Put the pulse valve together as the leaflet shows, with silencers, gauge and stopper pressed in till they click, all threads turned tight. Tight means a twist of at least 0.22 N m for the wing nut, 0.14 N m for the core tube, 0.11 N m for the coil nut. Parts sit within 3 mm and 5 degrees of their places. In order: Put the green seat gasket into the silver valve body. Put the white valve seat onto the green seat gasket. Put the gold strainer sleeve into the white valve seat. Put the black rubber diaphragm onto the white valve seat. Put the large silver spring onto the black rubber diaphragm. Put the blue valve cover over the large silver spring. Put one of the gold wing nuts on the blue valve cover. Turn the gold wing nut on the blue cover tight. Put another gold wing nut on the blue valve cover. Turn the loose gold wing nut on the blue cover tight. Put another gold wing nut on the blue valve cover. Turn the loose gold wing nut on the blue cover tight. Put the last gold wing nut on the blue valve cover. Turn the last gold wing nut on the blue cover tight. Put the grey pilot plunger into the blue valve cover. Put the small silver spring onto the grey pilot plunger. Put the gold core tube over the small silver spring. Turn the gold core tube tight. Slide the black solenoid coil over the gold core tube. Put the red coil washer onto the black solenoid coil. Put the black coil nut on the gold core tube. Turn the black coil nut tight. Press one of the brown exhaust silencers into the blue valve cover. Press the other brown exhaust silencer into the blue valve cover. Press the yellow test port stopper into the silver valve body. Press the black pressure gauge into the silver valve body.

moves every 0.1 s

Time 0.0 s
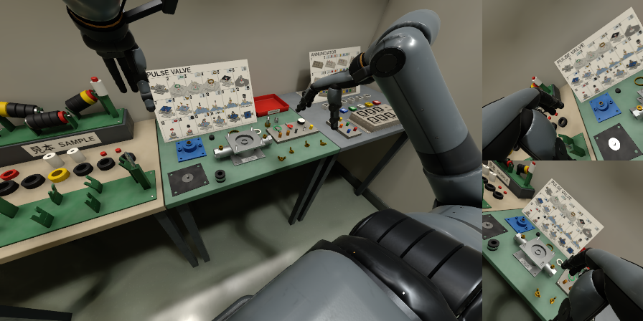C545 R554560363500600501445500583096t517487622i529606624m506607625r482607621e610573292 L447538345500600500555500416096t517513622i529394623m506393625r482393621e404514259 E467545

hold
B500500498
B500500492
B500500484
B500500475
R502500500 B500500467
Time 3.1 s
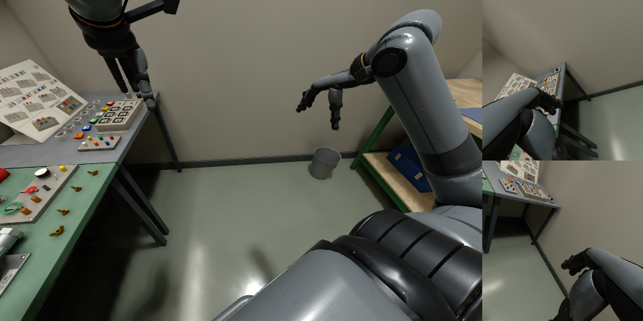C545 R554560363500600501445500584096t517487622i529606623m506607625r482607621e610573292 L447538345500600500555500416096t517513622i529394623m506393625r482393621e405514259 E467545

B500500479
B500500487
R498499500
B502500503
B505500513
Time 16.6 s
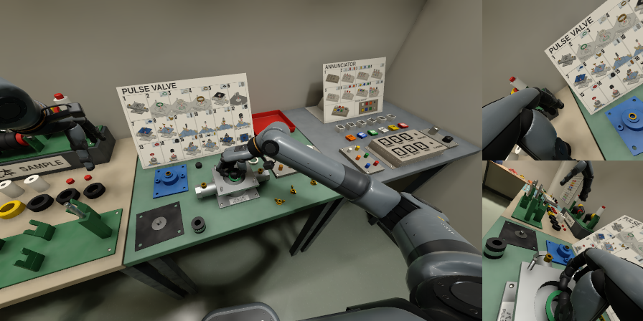C545 R489612350478597493404480519000t517536607i524553609m506545565r487542558e594587299 L403573337500600500540500408096t517513622i529394623m506393625r482393621e377525232 E492545

hold
R500502500
R499501500
hold
R498500500
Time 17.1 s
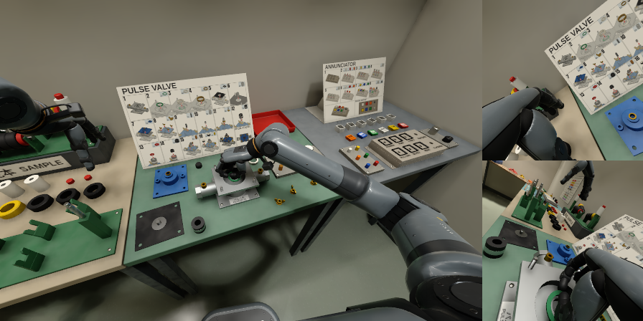C545 R489613351478597493404480519000t517536607i524553609m506545565r487542558e593587299 L403573337500600500540500408096t517513622i529394623m506393625r482393621e377525232 E492545

hold
R499500500
hold
hold
R499497500
R499494500
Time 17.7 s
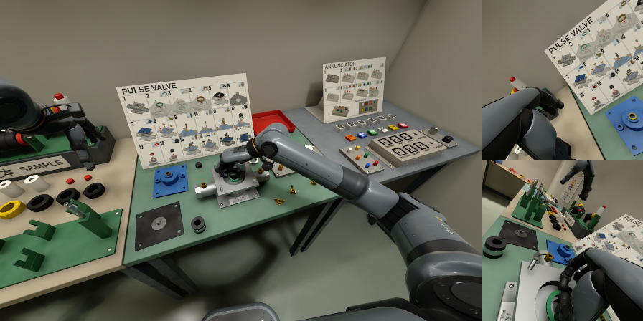C545 R488612350478597493404480519000t517536608i524553609m506545565r487542558e593587299 L403573337500600500540500408096t517513622i529394623m506393625r482393621e377525232 E492545

R499495500
R499497500
hold
hold
hold
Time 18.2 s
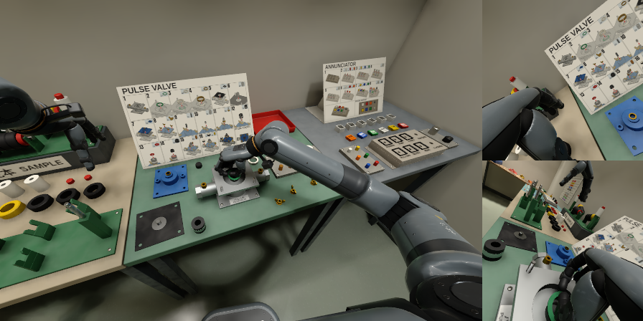C545 R488611350478597493404480519000t517536608i524552609m506545565r487542558e593586299 L403573337500600500540500408096t517513622i529394623m506393625r482393621e377525232 E492545

R502500499502500504500
R503499498503500508500e510504488
R503501498502500507500
R502502499
R500503500
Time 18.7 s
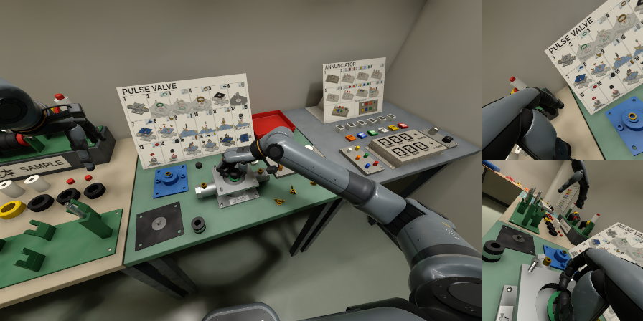C545 R489612350470595496406471518000t517536608i524552609m506545565r487542558e596588296 L403573337500600500540500408096t517513622i529394623m506393625r482393621e377525232 E492545

R499502500
R499502500
R499501500
R498500500
hold
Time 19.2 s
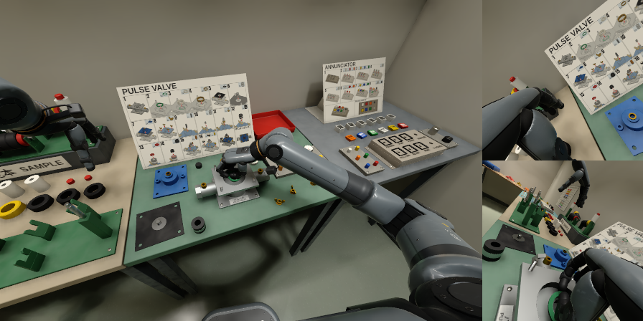C545 R488612350470595496406471518000t517536607i524552609m506545565r487542558e595588296 L403573337500600500540500408096t517513622i529394623m506393625r482393621e377525232 E492545

R498501500
hold
hold
R498498500
R498495500
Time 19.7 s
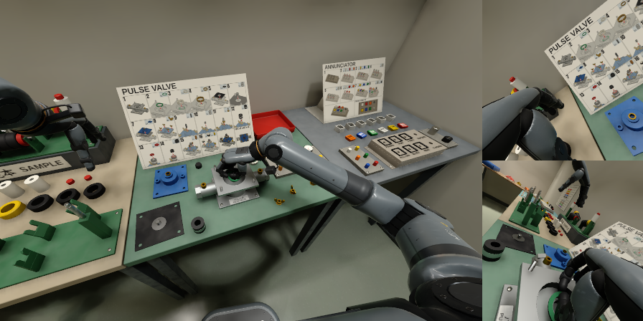C545 R488612350470595496406472518000t517536607i524552609m506545565r487542558e595588296 L403573337500600500540500408096t517513622i529394623m506393625r482393621e377525232 E492545

hold
hold
hold
hold
R501500500
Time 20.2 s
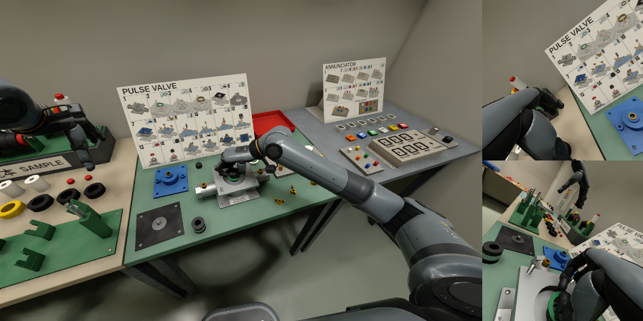C545 R488611350470595496406471518000t517536607i524552609m506545565r487542558e595588297 L403573337500600500540500408096t517513622i529394623m506393625r482393621e377525232 E492545

hold
Rt503505498
R501500500
hold
hold
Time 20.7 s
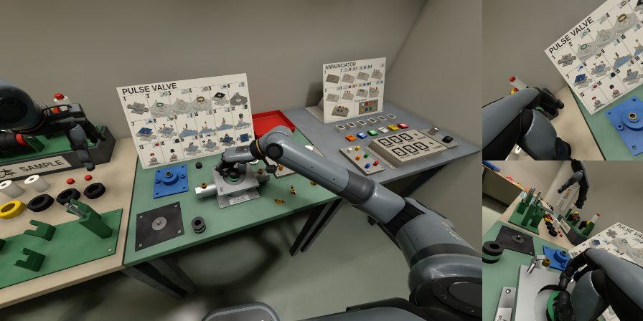C545 R488611350470595496406471518000t517536607i524552609m506545565r487542558e595588296 L403573337500600500540500408096t517513622i529394623m506393625r482393621e377525232 E492545

hold
R501500500500500502500
R503500500500500507500
R504501500500500508500
R503502500
R501502500
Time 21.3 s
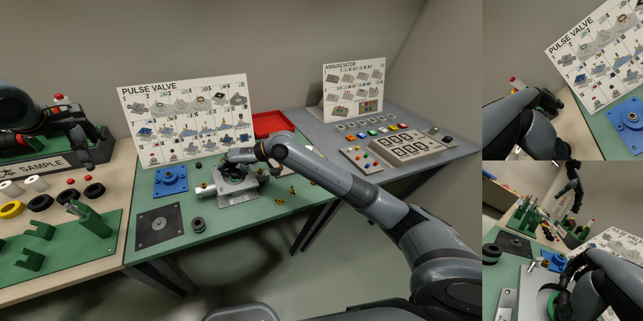C545 R489611350462593496409464518000t517536607i524552609m506545565r487542558e597590293 L403573337500600500540500408096t517513622i529394623m506393625r482393621e377525232 E492545

R499502500
R499502500
R499502500
R499502500
R498502500
